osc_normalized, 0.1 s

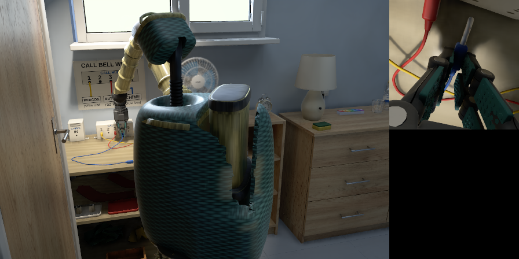R 611 -680 55, 1 -1 -100, -88 -47 -1, 13. Base. Camera -283 1026 707, 24 -92 -32, -97 -25 -1

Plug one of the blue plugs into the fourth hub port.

[-0.002, -0.001, 0.002, 0.002, 0.005, 0.000, 1.00, 0.000, 0.000, 0.000]
